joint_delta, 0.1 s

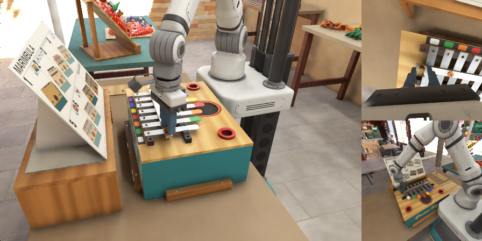R joints -46 30 102 0 47 32, 431 381 194, 0 0 -100, 24 -97 0, 28. Torso joints 485. Base. Camera 593 983 609, -26 -80 -53, -95 31 1

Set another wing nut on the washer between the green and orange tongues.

R500490495500515500500 B500500500
